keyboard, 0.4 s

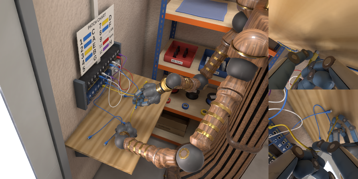R 65 1022 1038, -66 74 13, -7 12 -99, 0, tips 0 21 146, 9 0 178, 0 -24 106, -9 0 178. L 24 1226 1010, 11 60 80, -23 79 -56, 0, tips 0 -21 148, 14 0 182, 0 24 105, -12 0 181. Base. Camera 1254, 3 66 75, 100 -5 0

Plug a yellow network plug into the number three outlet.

R> d15 f26 w23 i1 e2 j2 thumb 0 0 1
